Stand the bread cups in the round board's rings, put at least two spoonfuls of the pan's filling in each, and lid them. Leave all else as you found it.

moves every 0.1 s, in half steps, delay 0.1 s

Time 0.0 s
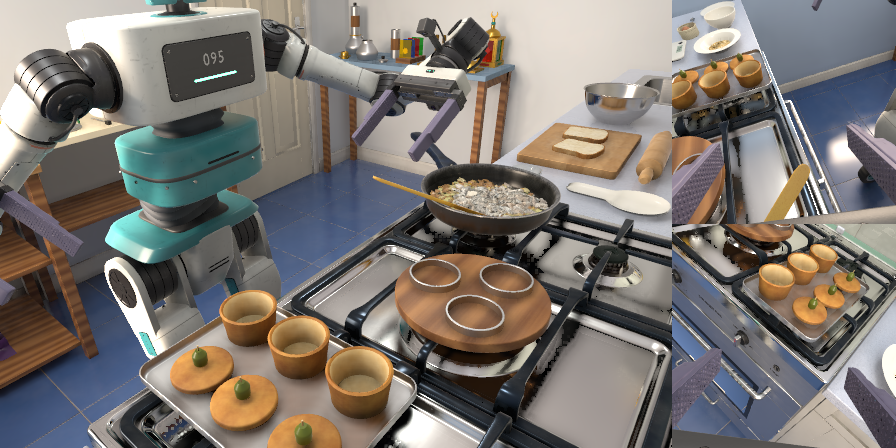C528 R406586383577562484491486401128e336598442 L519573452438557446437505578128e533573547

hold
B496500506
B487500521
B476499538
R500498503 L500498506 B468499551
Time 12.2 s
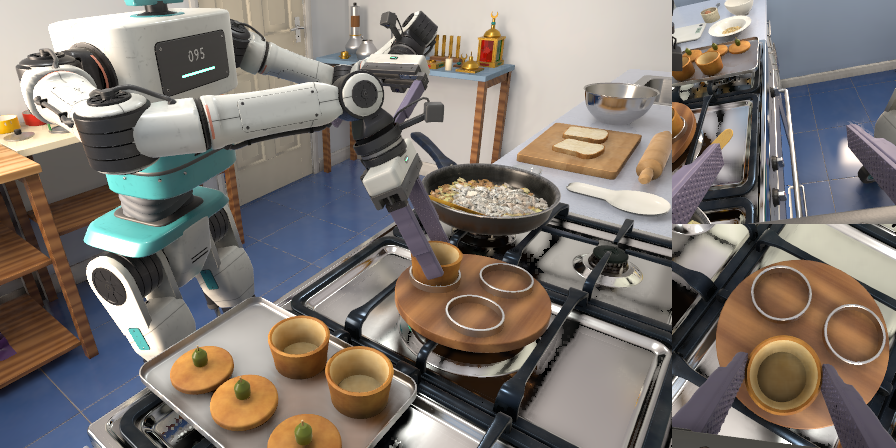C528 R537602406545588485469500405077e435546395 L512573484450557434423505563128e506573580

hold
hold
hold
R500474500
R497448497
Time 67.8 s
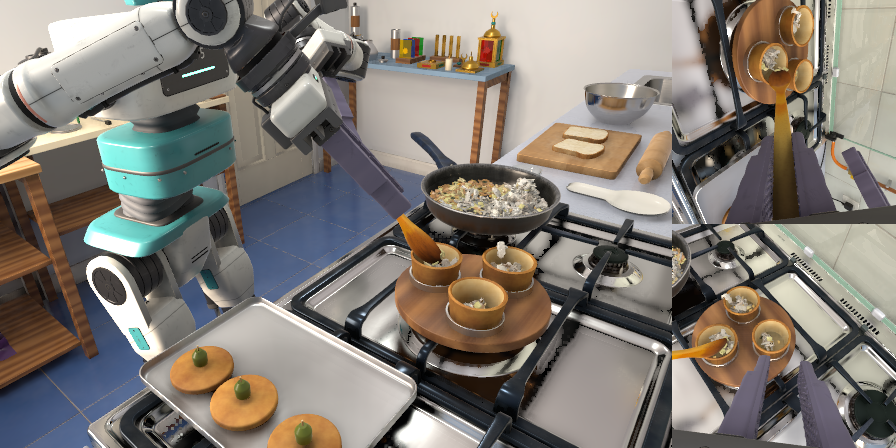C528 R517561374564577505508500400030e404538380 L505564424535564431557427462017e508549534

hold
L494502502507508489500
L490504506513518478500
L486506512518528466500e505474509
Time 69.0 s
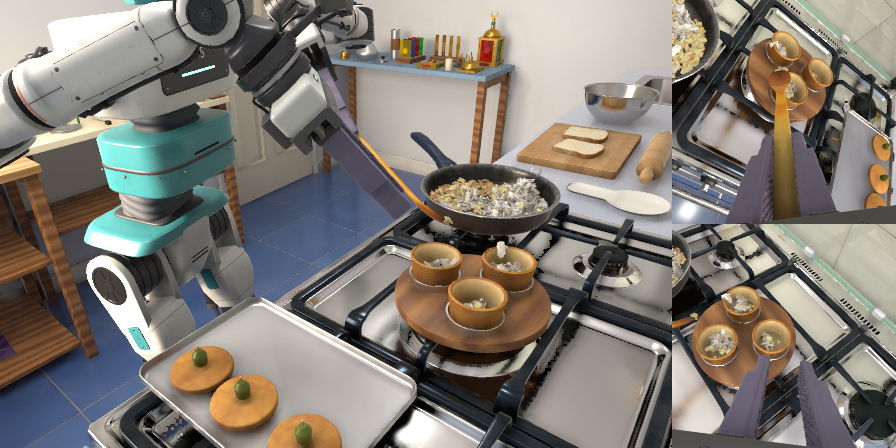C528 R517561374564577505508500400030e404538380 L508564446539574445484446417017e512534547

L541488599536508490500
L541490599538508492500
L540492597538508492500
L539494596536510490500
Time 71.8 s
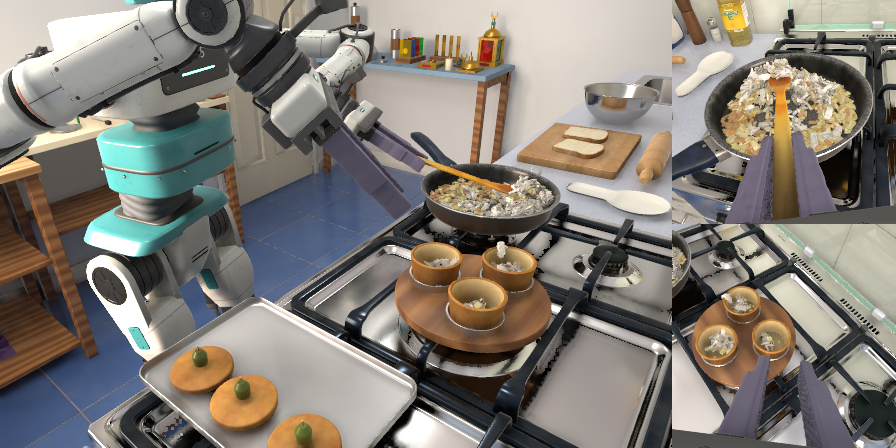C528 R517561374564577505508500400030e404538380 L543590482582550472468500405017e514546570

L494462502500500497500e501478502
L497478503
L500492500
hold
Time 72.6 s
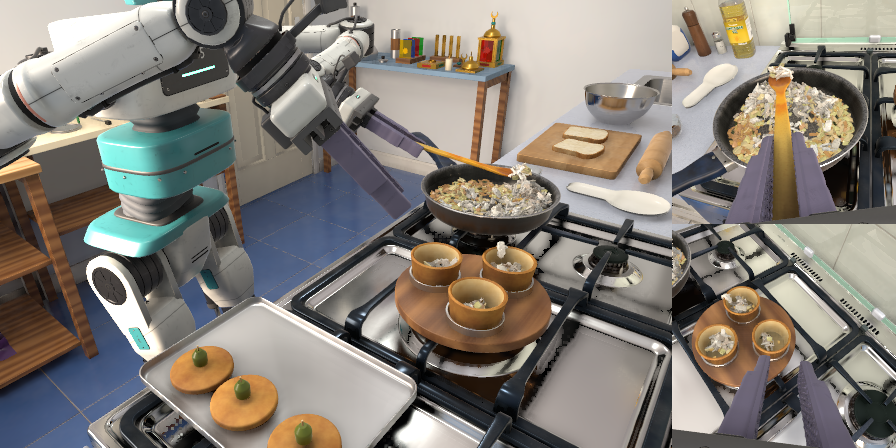C528 R517561374564577505508500400030e404538380 L542585482583549472468501405017e514543570

L492500481500504500500
L486500468500508500500
L483500455500510500500
L477500441500514500500
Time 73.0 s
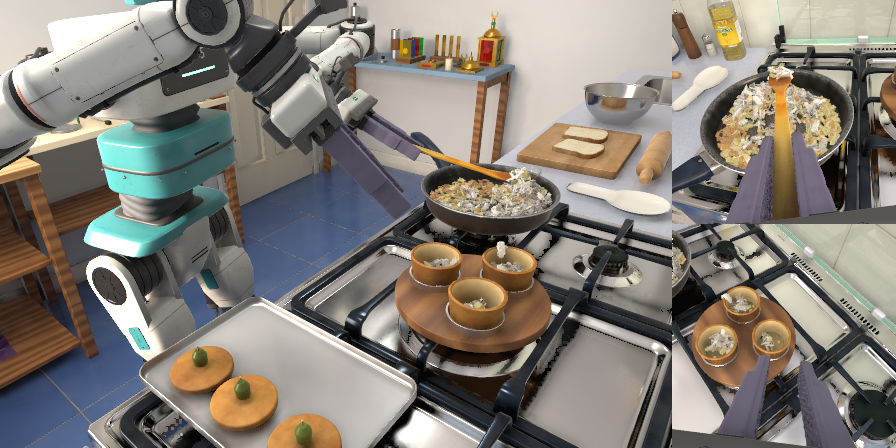C528 R517561374564577505508500400030e404538380 L539585476581549468463501407017e514543566

L473498431500516500500
L470498421500518500500e497496447
L467500415498520501500e496496449
L468500412498520501500e494500450
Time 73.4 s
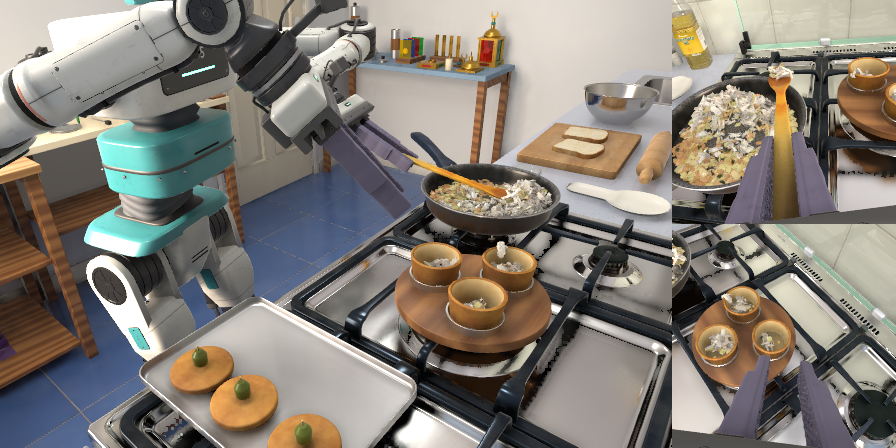C528 R517561374564577505508500400030e404538380 L533585459576549458451500413017e514543555

L470500415500520500500e493500451
L474500420500518500500e490502451
L478498427500516500500e491498458
L481498440498514501500
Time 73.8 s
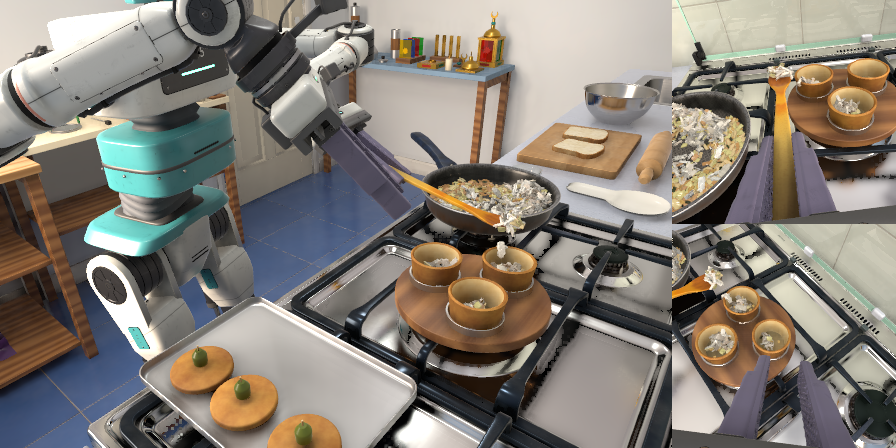C528 R517561374564577505508500400030e404538380 L527585441570550448440501420017e512543544

L486496452500512503500
L493482464505506512500
L499464474511500522500
L504450481516498531500
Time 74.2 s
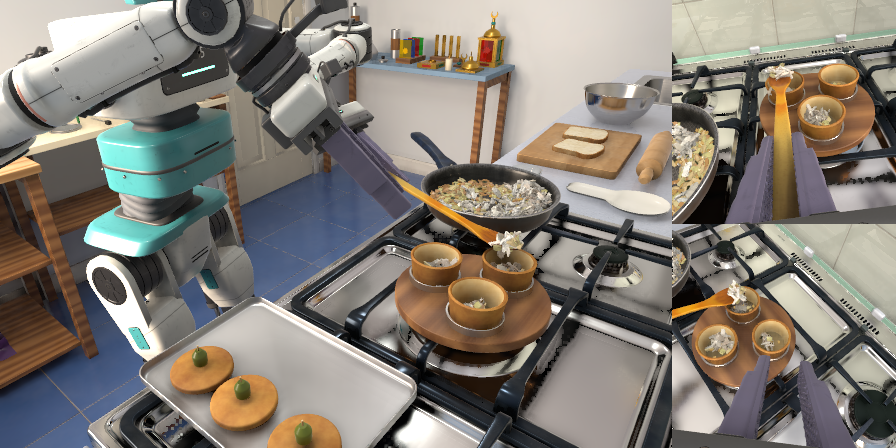C528 R517561374564577505508500400030e404538380 L525582433562558447437498423017e510540539

L511444483518496537500
L517446480515492540500
L517452480508490540500
L509470479491480536500
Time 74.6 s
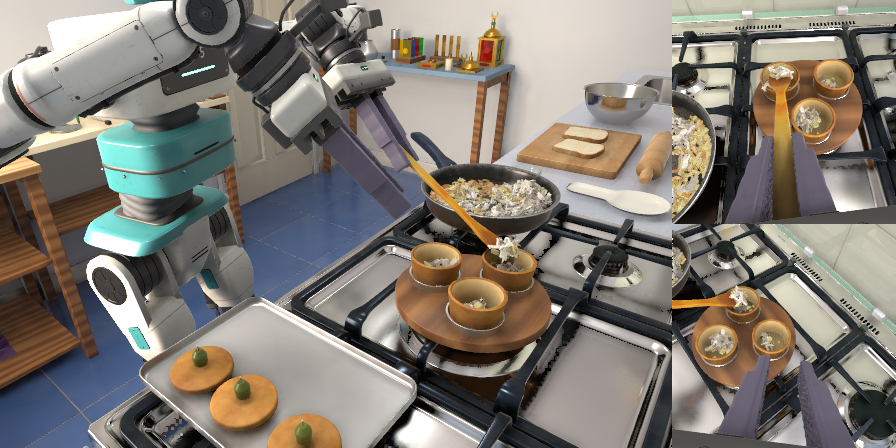C528 R517561374564577505508500400030e404538380 L528570429544580458443489419017e506531530

L499486480475466532500
L496494480467458533500
L498492479466458534500
L498492479466458534500
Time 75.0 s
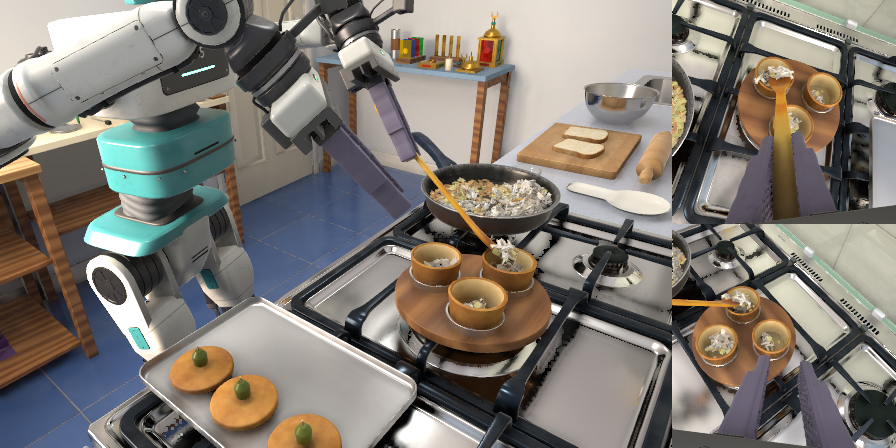C528 R517561374564577505508500400030e404538380 L528568425536580453469463413017e505533529

L499492480463456534500
L501492483462454535500
L504492486462452535500
L505490488459450535500
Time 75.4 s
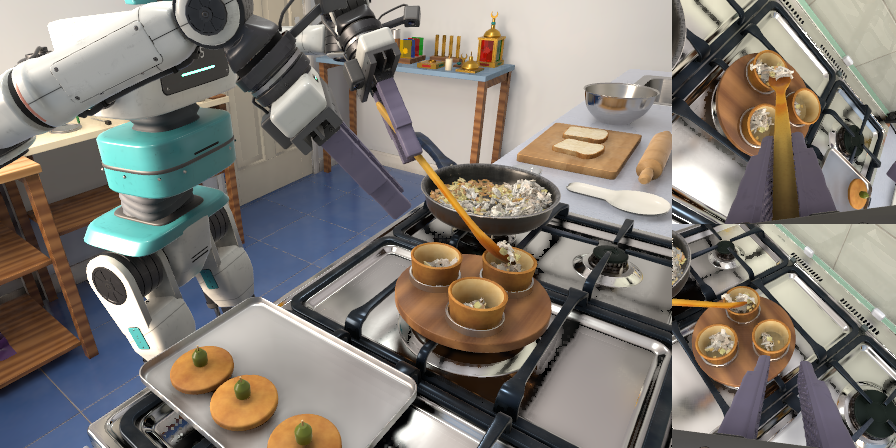C528 R517561374564577505508500400030e404538380 L528566420533574442517434427017e507540531

L507488489457448536500
L506490492459452535500
L509492495465458530500
L505496496480476517500
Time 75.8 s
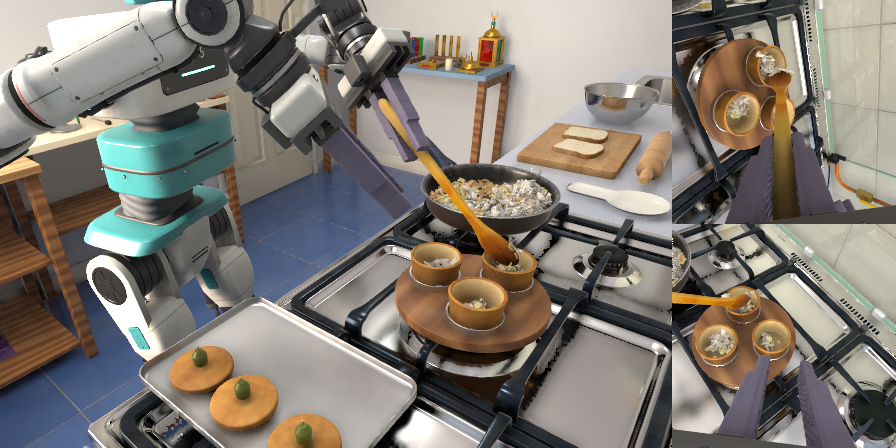C528 R517561374564577505508500400030e404538380 L529564418538565434553426457017e508545533

L502498499494492505500
hold
L500500500
hold
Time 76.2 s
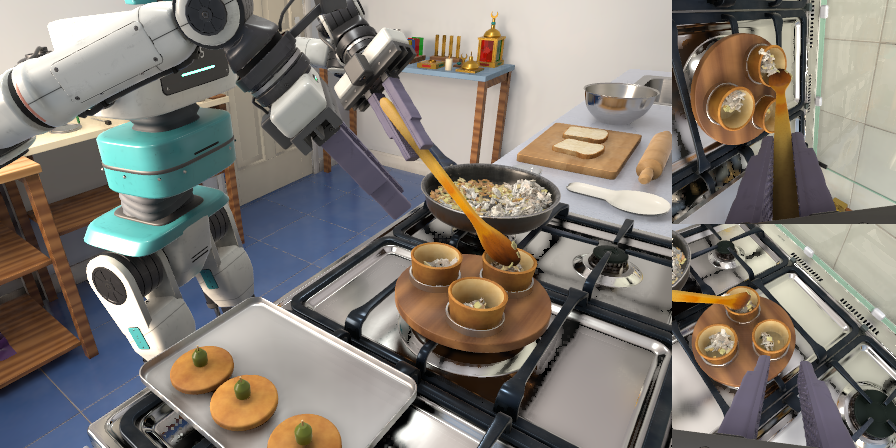C528 R517561374564577505508500400030e404538380 L530563418539563433559427466017e508548533

hold
hold
hold
hold
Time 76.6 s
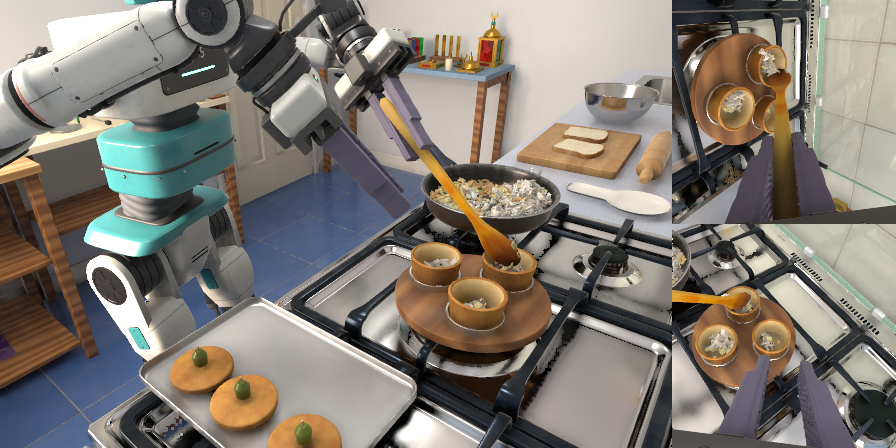C528 R517561374564577505508500400030e404538380 L530563418539563433559427465017e508548533

hold
L498498507506510495500
L499496517514524486500
L500492528521540475500
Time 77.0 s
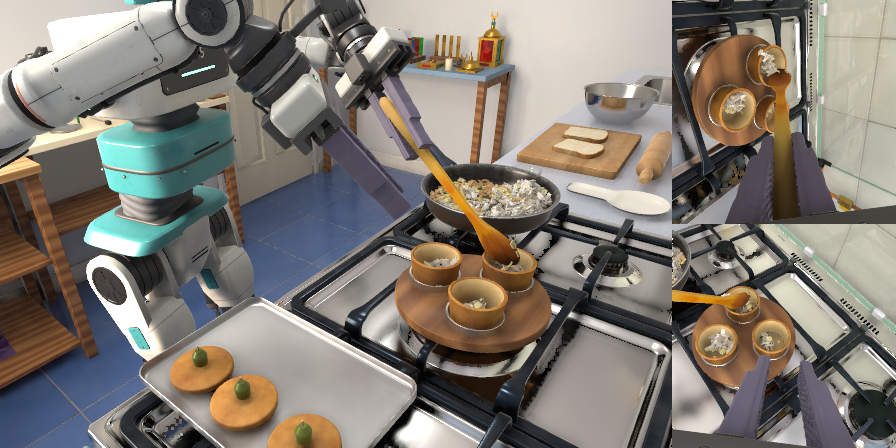C528 R517561374564577505508500400030e404538380 L529563419538564433555426460017e508547534

L500490537525552468500
L503490544530558461500
L507494549532560457500
L509506558531562456500
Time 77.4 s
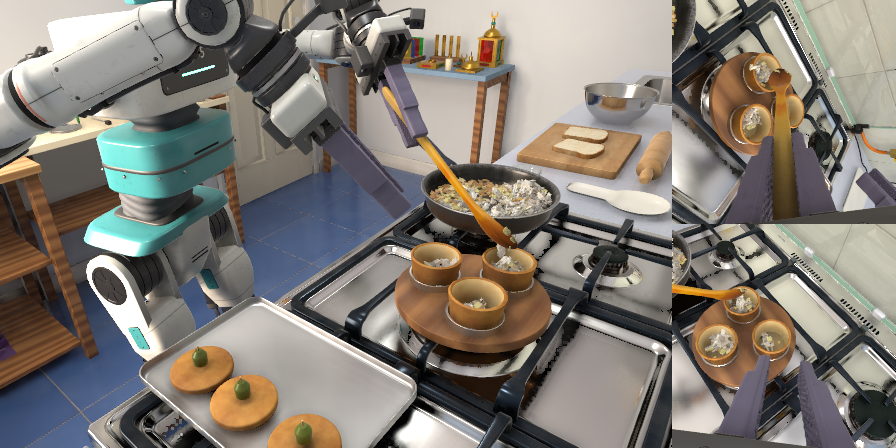C528 R517561374564577505508500400030e404538380 L530561428529569434513429431017e511543541

L512516563529562454500
L519518565527562451500
L523518564527562451500
L526514562527560451500
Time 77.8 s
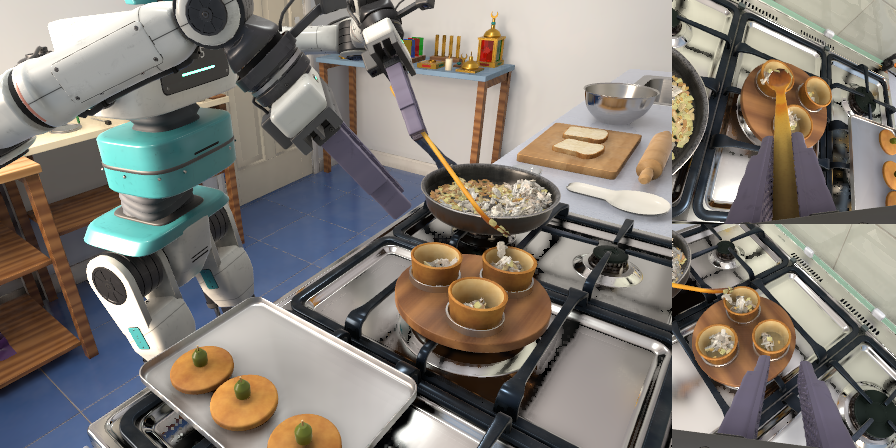C528 R517561374564577505508500400030e404538380 L534565443524574437450454427017e514541556

L531510558527560454500
L530512551525554458500
L526520541522546461500
L516536526515532469500
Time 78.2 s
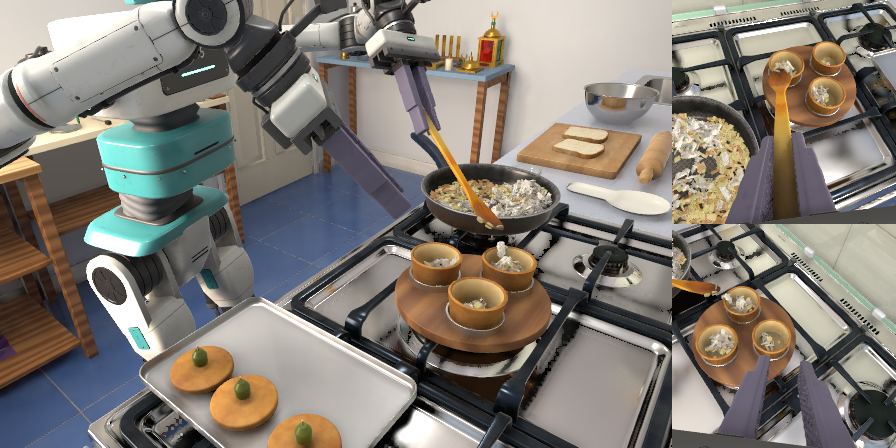C528 R517561374564577505508500400030e404538380 L540568454524577441414488450017e514540564

L509546514510520478500e500510518
L501540502505510488500
L500528494
L500516484
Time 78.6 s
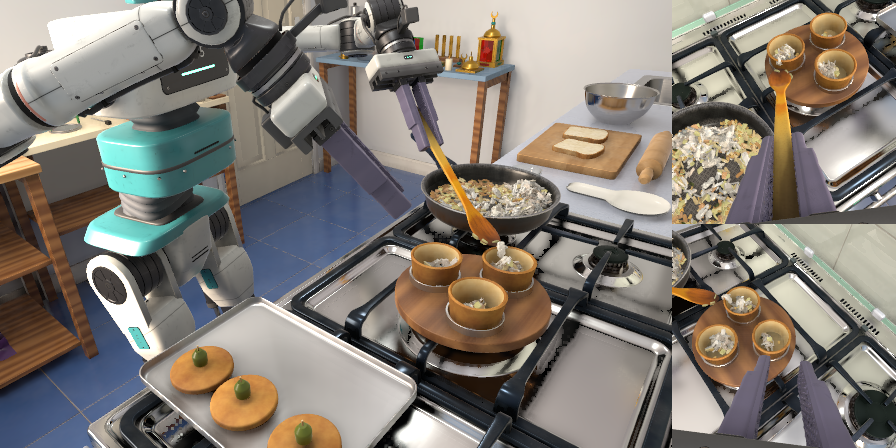C528 R517561374564577505508500400030e404537380 L541575456527577443409500458017e514542567

L502504480500500500500
L500494484
L501488492500500500500
L502480496501500502500
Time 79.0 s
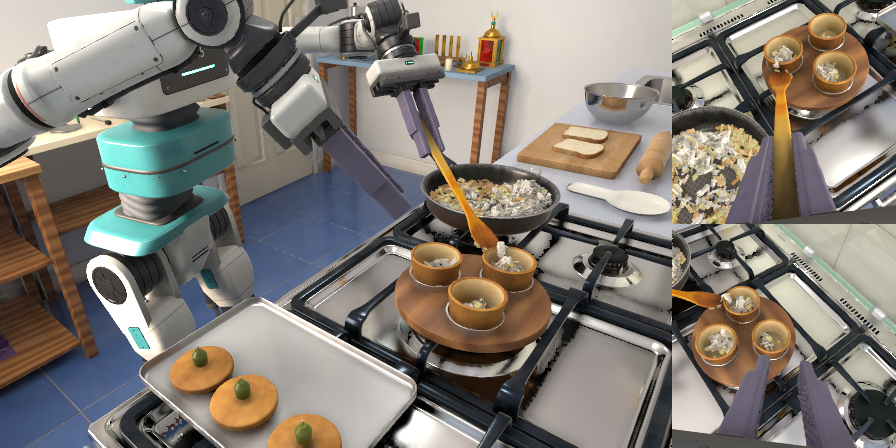C528 R517561374564577505508500400030e404538380 L541576452527578443409500458017e514542563

L503472497504500502500
L502466496504500502500
L502468490507500502500
L506472479510500505500
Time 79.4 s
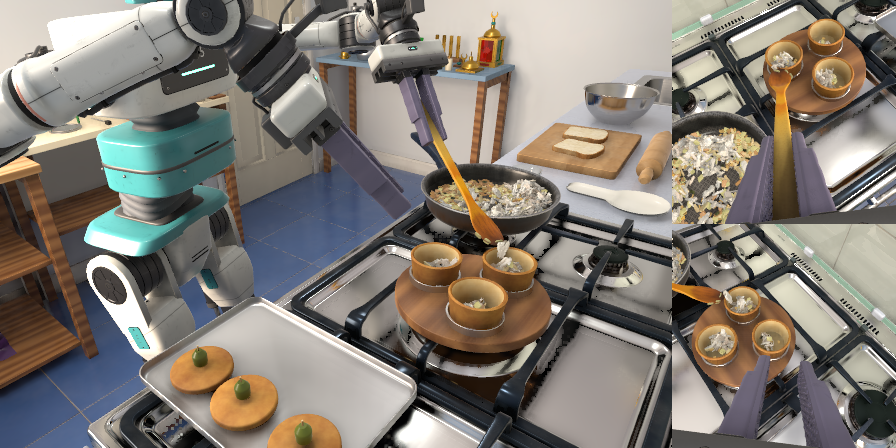C528 R517561374564577505508500400030e404538380 L542569451525580446409500458017e514537558

L507476468512500505500
L510476460515500506500
L512474456519500507500
L511478457516500507500
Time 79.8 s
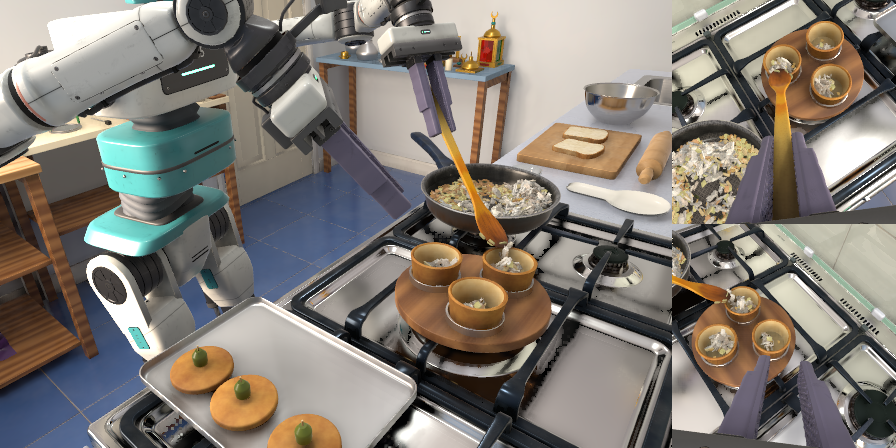C528 R517561374564577505508500400030e404537380 L544564443520588456409500458017e509529540

L510484463514498504500
L511488470511498504500
L506490482507498502500
L503496495
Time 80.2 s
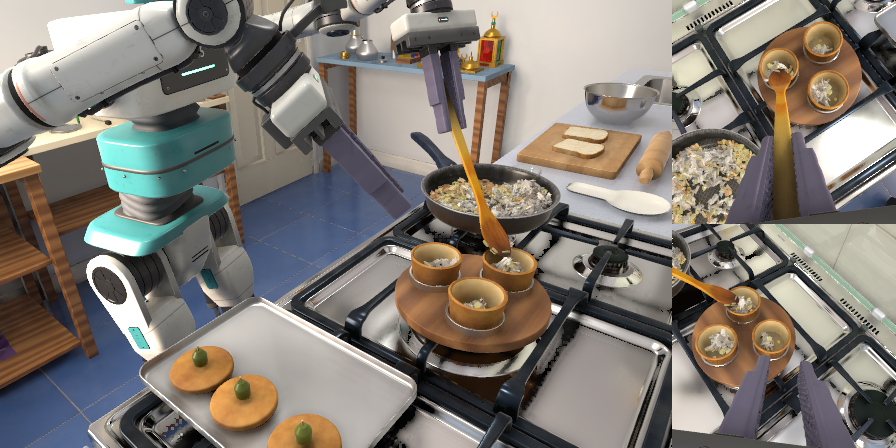C528 R517561374564577505508500400030e404537380 L545561436516592464409500458017e501524525

hold
hold
hold
hold
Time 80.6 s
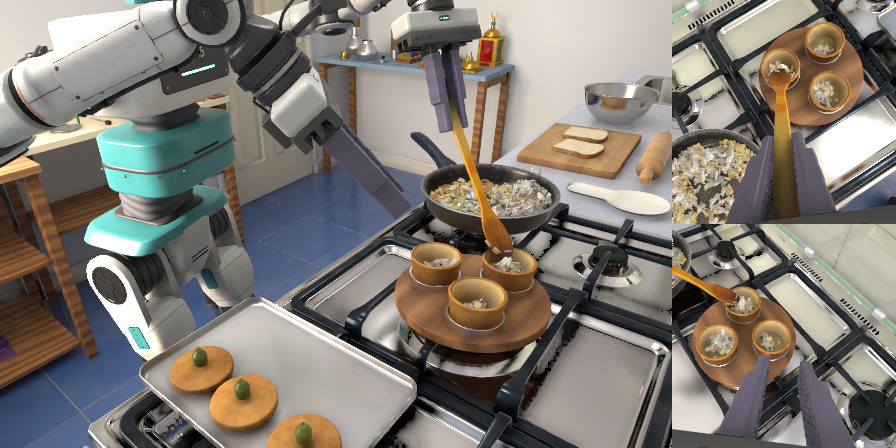C528 R517561374564577505508500400030e404538380 L546561436517592464410500457017e500523523

hold
hold
hold
hold
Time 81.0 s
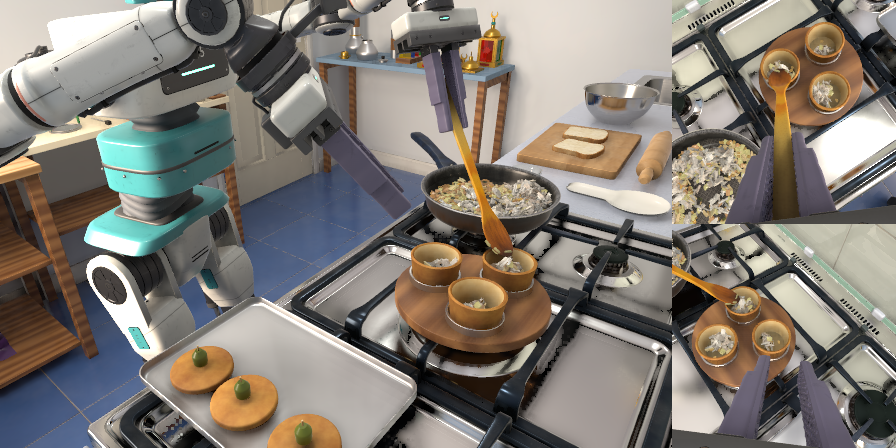C528 R517561374564577505508500400030e404538380 L546561436517592464410500457017e500523523

L490488506493496498500
L479478512488490495500
L470478530488482495500
L461490554492472496500
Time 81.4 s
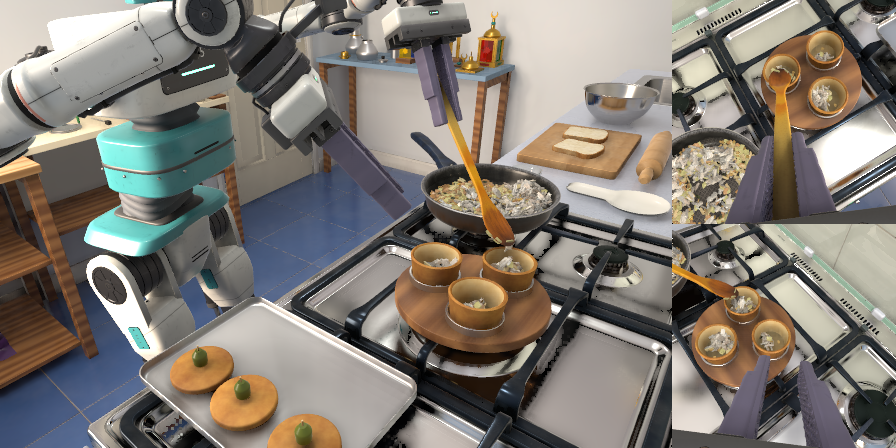C528 R517561374564577505508500400030e404538380 L542557440523588460413500450017e506524534

L455502574496464498500
L453508587498460501500
L454508591501456502500
L458510590503454503500
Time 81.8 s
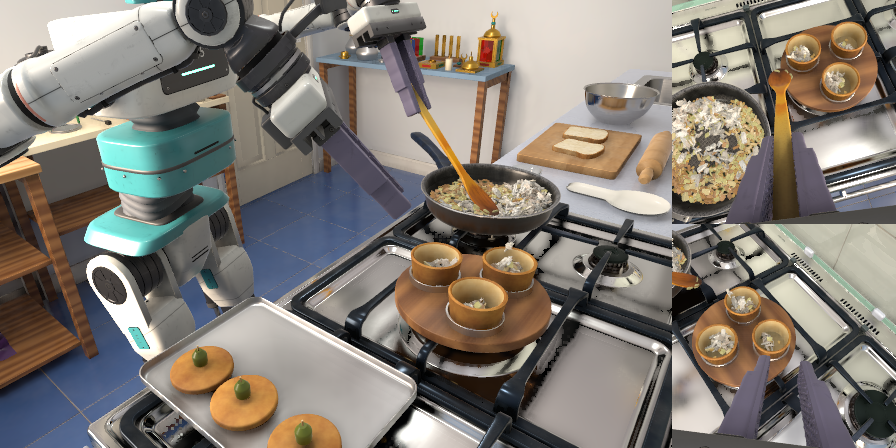C528 R517561374564577505508500400030e404538380 L532558457536587466432500427017e511523552

L461512588503454503500
L466510584503454500500
L472516576503456500500
L484542553501468502500
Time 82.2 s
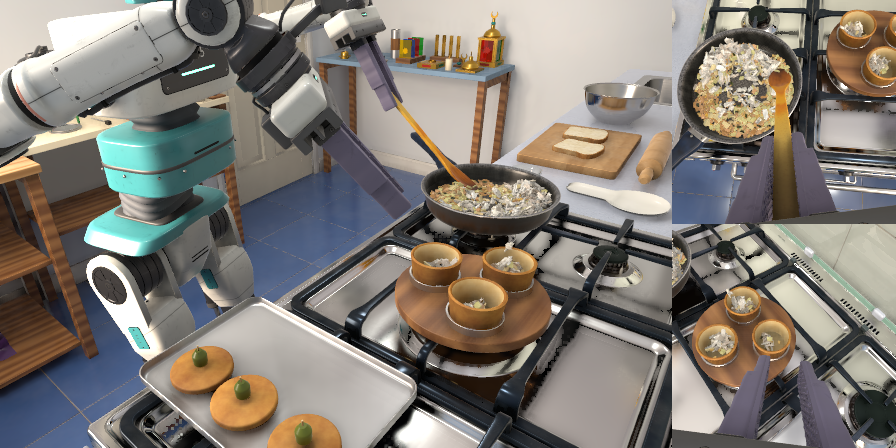C528 R517561374564577505508500400030e404538380 L525561475545587480460499408017e512522559

L495568528501482502500
L508574506
L519562494
L533540490
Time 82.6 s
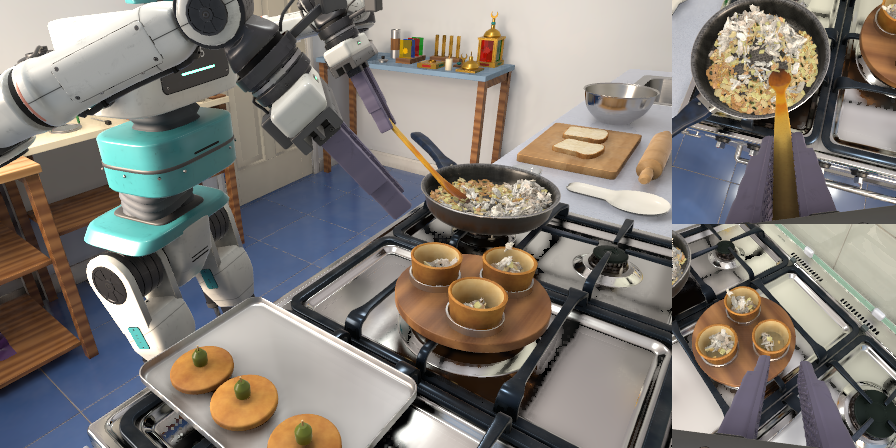C528 R517561374564577505508500400030e404538380 L526576478546587484467500405017e513529561

L545520485
L551510483500500497500
L551504483499500496500
L550502481
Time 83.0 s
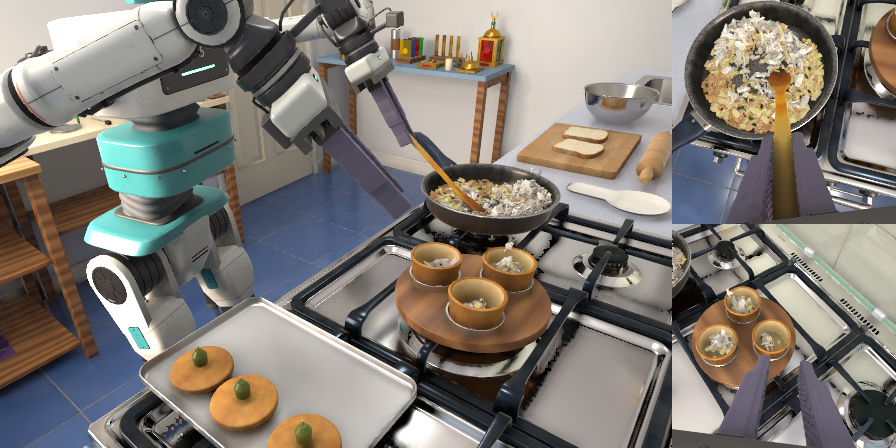C528 R517561374564577505508500400030e404538380 L537579475547587484468500405017e513531559

L548506483498500494500
L537516487495500488500
L520526493493500480500
L503538500491500474500
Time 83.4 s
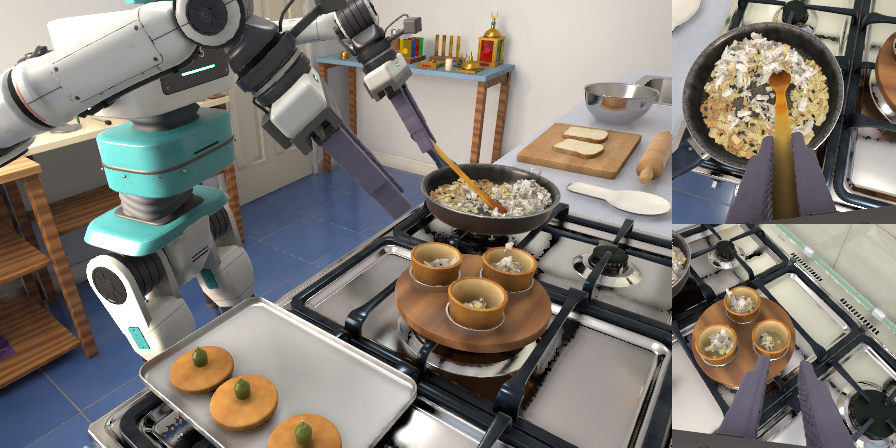C528 R517561374564577505508500400030e404537380 L544581472552584482468500405017e513533558

L490548503489500468500
L484550506489500465500e502530509
L485546504489500465500e501528502
L490530503489500468500e502528496
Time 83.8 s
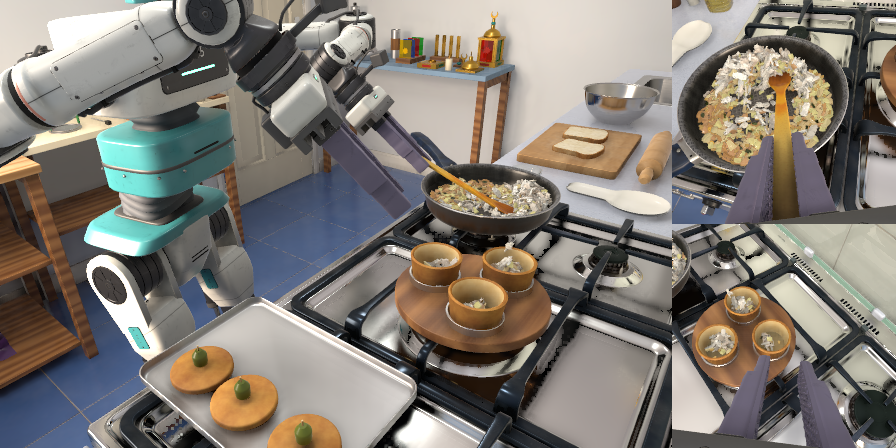C528 R517561374564577505508500400030e404537380 L542591473571567476468500405017e514539561

L490512503490500472500
L490484503493500480500
L490466503496500485500
L493458501
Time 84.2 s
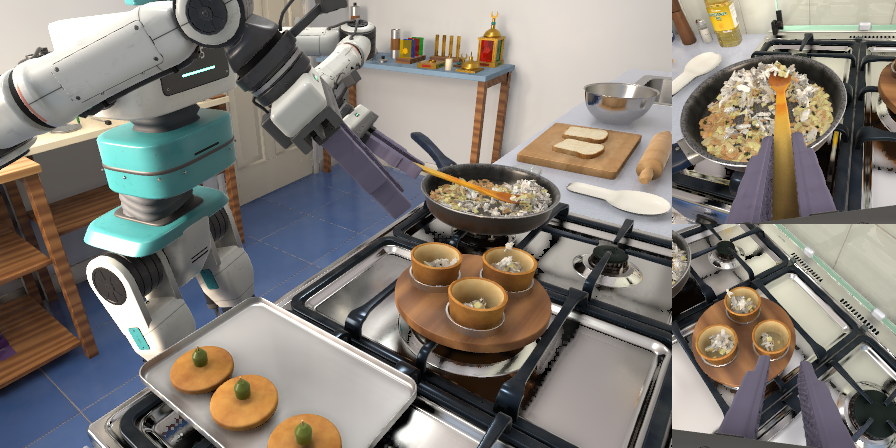C528 R517561374564577505508500400030e404538380 L540592474582550472467500405017e514543560

L494462502
L496476501
hold
hold
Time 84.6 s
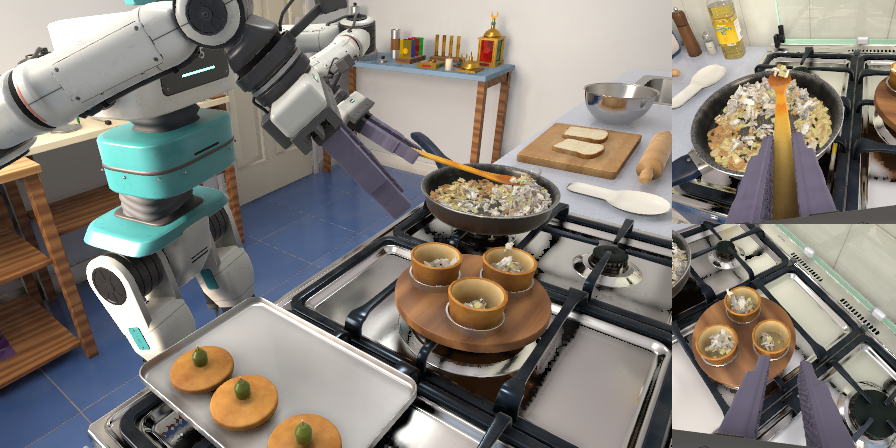C528 R517561374564577505508500400030e404538380 L539585474583549472468500405017e514540560

hold
hold
hold
L489480517503500510500
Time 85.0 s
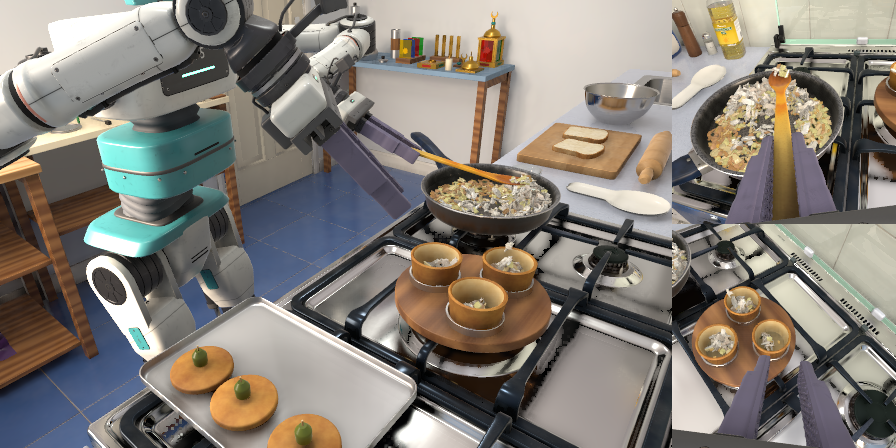C528 R517561374564577505508500400030e404538380 L539585474583549472468500405017e514540560

L474460538508500522500
L466442552511500532500
L465436561514498538500
L466430565515498542500e489444552
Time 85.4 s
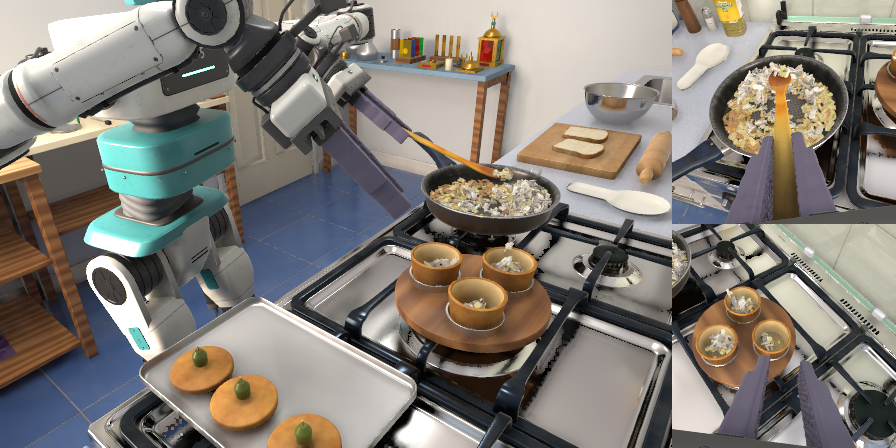C528 R517561374564577505508500400030e404538380 L532574484570568476468500405017e513532570

L469434566516500544500
L474458559514500541500
L483492545511500532500
L498530523507500518500
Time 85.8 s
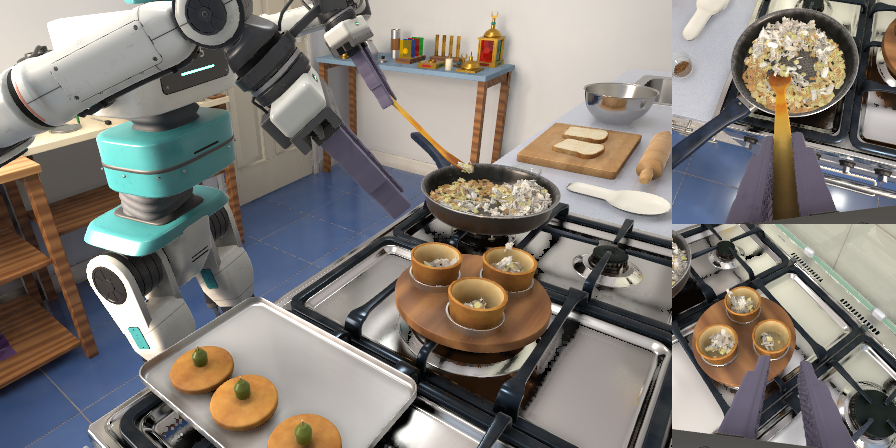C528 R517561374564577505508500400030e404538380 L527565497546587484467500405017e511526578

L511556504
L523556493
L532542489
L538524486499500498500
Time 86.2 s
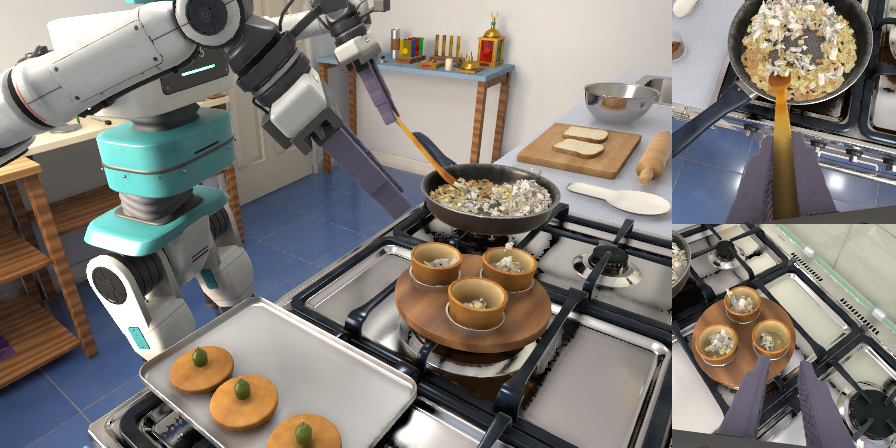C528 R517561374564577505508500400030e404538380 L531576496544589485468500405017e512531579

L542512485499500496500
L547506484499500496500
L547504484499500496500
L547504484498500494500
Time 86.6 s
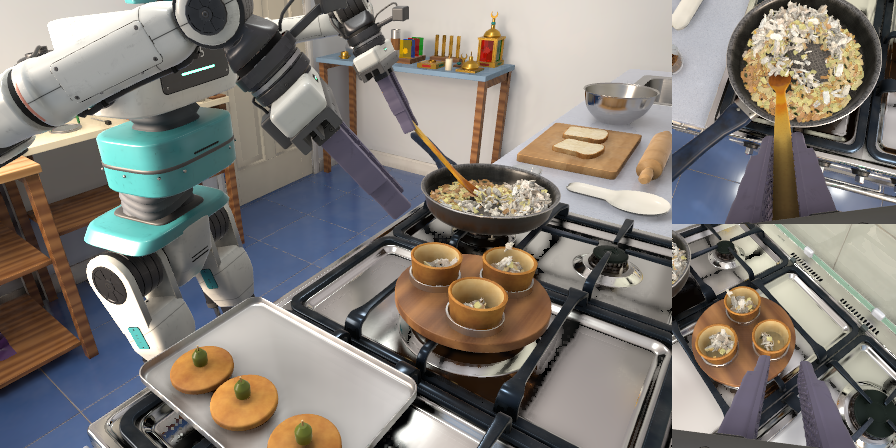C528 R517561374564577505508500400030e404538380 L541578493546588485468501405017e513533577

L547504484
L547504484499500496500
L544508487496500493500
L523522493494500484500
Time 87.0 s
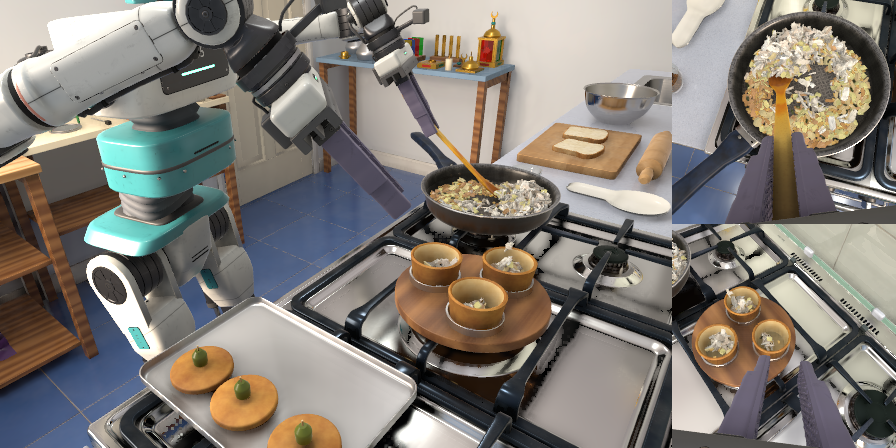C528 R517561374564577505508500400030e404537380 L551579489549586483468500405017e513535575

L503538500491500474500
L490546503489500468500e496528527
L485548504489500468500
L487544506489500468500
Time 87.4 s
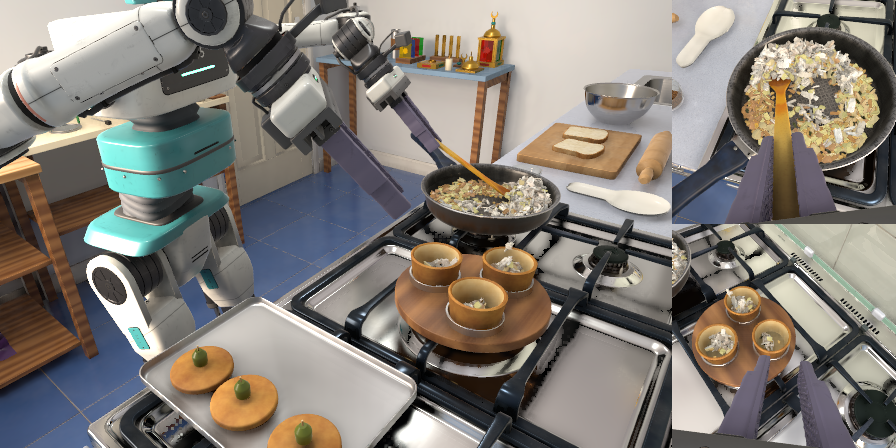C528 R517561374564577505508500400030e404538380 L550587490564573478468500405017e513539579

L488540505490500469500
L491524502491500471500
L493504501491500474500
L491478502493500480500
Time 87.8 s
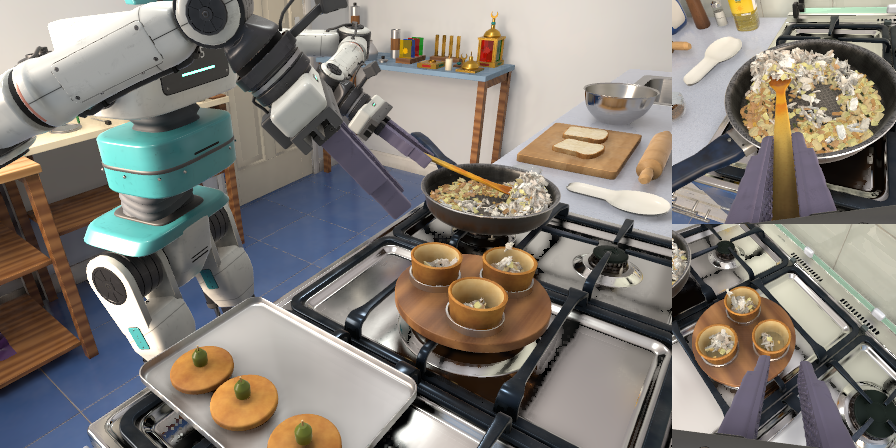C528 R517561374564577505508500400030e404538380 L547594490580553473468500405017e512549581

L491462505497500487500
L493458504e501478502
L494464502
L497480500
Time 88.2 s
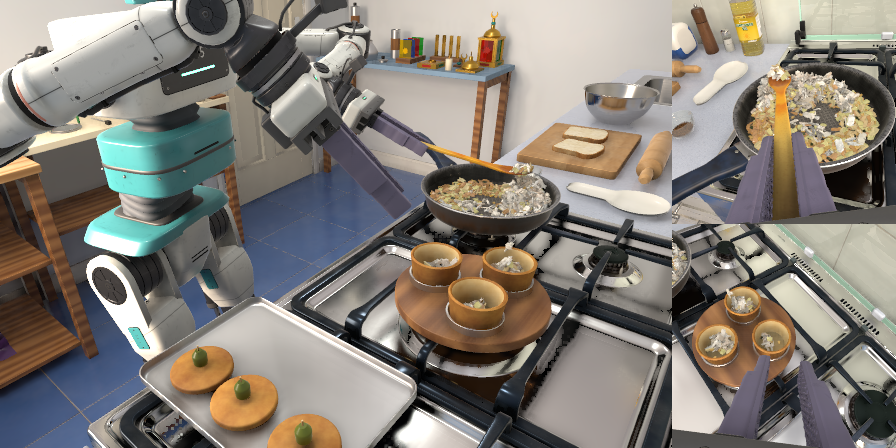C528 R517561374564577505508500400030e404537380 L546586491583548472468500405017e512546582

L500494500
L500498500499500498500
hold
hold
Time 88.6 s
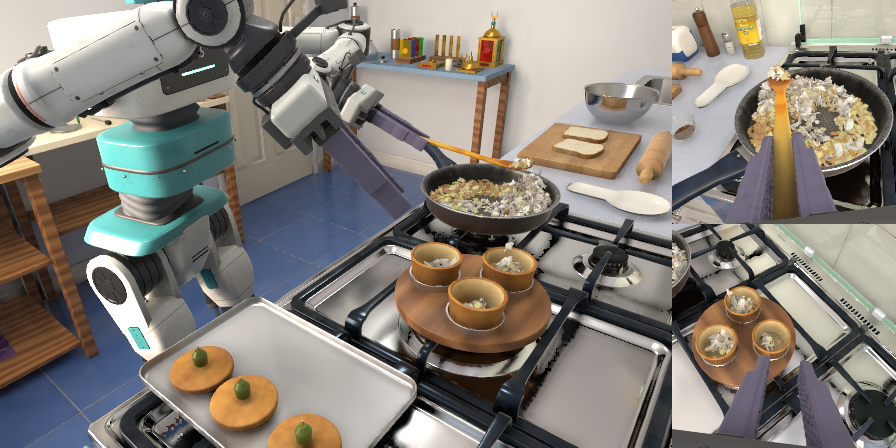C528 R517561374564577505508500400030e404538380 L545585491583548472468500405017e512545582

hold
hold
hold
hold
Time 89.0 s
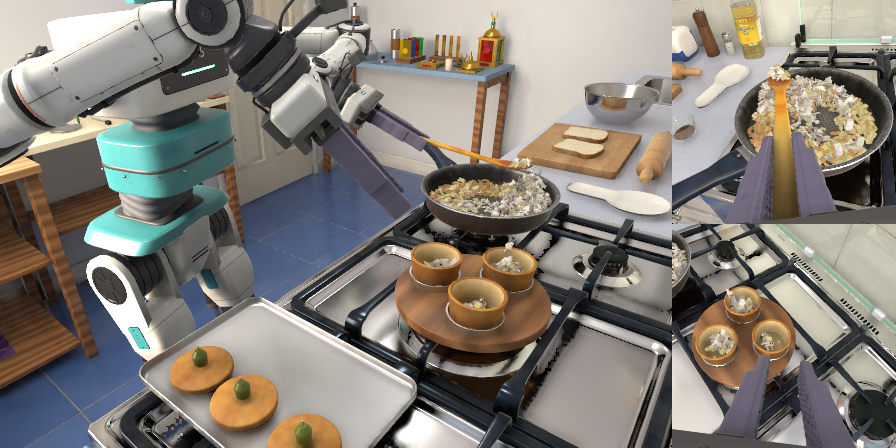C528 R517561374564577505508500400030e404538380 L545585491583548472468500405017e512545582

L495500491500502500500
L490500479500504500500
L483500467500508500500
L477500457500510500500
L469500442500514500500
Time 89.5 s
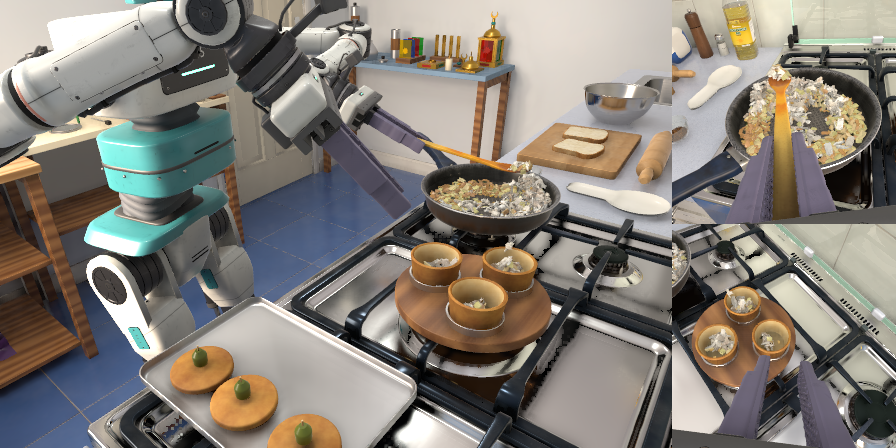C528 R517561374564577505508500400030e404538380 L543585486582548468464500407017e513546577

L465500430501518502500e506498451
L460500421501520502500e505492444
L460500416500520500500e502494438
L459500414500520500500
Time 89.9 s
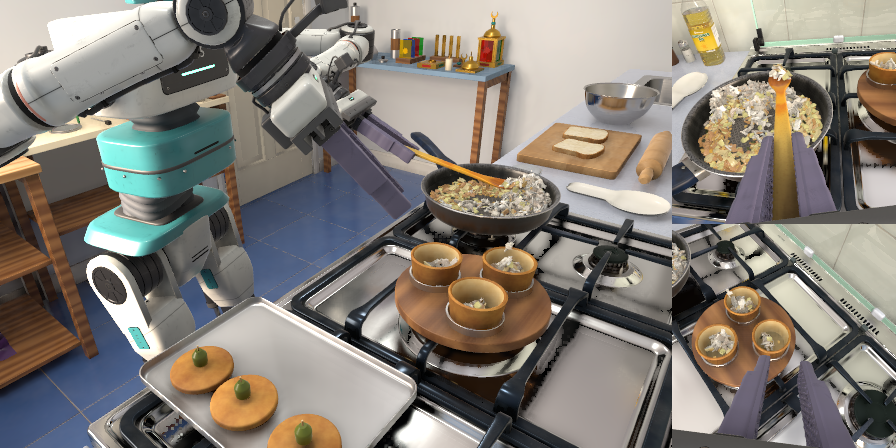C528 R517561374564577505508500400030e404538380 L536585473577549460454501411017e514546568

L461500413498520501500
L462500412498520501500
L462500412500522500500
L464500410500522500500e492498447
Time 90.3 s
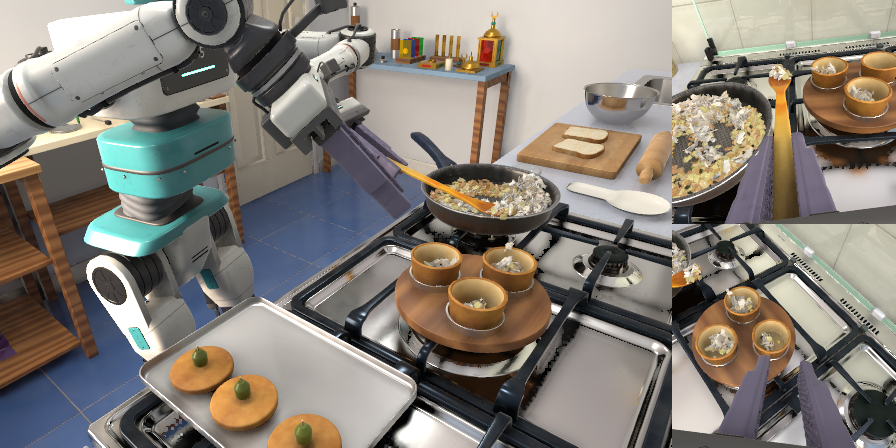C528 R517561374564577505508500400030e404538380 L526586451569549447440500420017e513547552

L464500410500520500500e489494444
L466500413500520500500e487498448
L471500420498518501500e486502452
L477498433498516501500e486498459
